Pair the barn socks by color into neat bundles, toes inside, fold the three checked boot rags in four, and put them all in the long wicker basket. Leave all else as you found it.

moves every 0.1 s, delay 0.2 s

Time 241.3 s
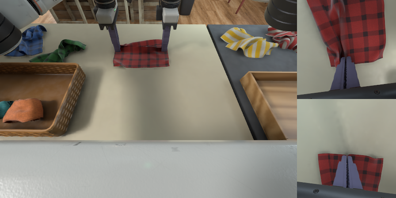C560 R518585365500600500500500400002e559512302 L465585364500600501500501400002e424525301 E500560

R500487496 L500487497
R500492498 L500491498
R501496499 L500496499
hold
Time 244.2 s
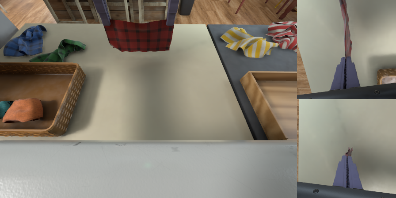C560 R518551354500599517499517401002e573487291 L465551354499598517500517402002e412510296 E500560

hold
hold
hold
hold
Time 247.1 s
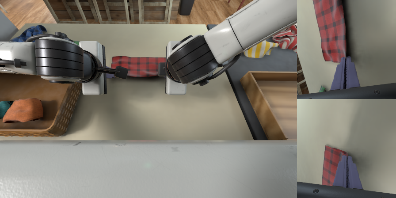C560 R518584325500579561500561421013e575481286 L465584326500579561500561421002e390530284 E500560

R500498496500500500503 L500496497500500500510
R499496493 L500496492
R500495488500500500503e497493495 L500496488500500500503
R500495485 L500495485
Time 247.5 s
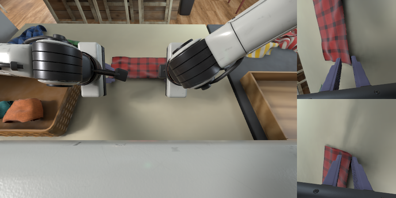C560 R518583323500579562499562421027e575480286 L465583323500579562500562421027e390529284 E500560

R500494484499500499503 L500493485499500500503
R501487487494500499500 L500487487494500500500
R501480490489500500503 L500481490489500500503
R500478493486500501500 L500479492487500501500
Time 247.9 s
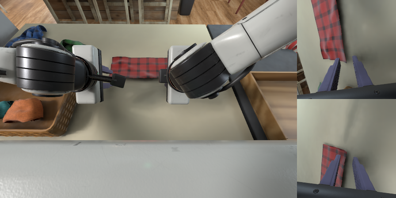C560 R518579317501581559500559419033e576477282 L465579317500581559500559419033e390527285 E500560

R499481494486500500500 L500481494487500500500
R499489496492500500500 L501488497491500500500
L500496499
hold
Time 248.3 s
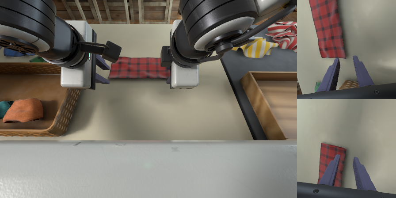C560 R518571314500590544500544410036e584475278 L465571314500590544500544410036e390521285 E500560

R500500501500500500500
hold
hold
R505498500498499499500 L501499503499493498500
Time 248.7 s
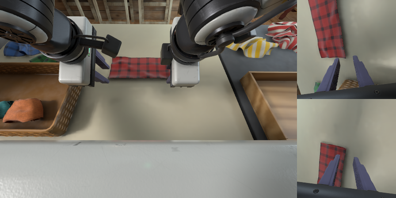C560 R518571314500590544500544410036e584475278 L465571314500590544500544410036e391521285 E500560

R511496501496497499500e514502494 L503497506497487497503
R516495502496496499500 L506496508497485497500e512492509
R520494502496496499500 L507495510497485497500e515493510
R523492502496497499500 L507494511497485496500e514496509
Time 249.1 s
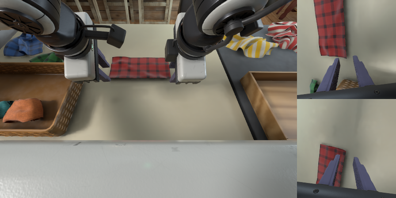C560 R522570315500592540504540408036e589476276 L466570317496591541515541410039e394519287 E500560

R525491503496497498500 L507495512497485496500e514496508
R527491503496496498500 L508496511497485497500e513490507
R528491503495496498500 L508497511497485497500e513488506
R527491504495497499500 L509499510497485496500e514492506
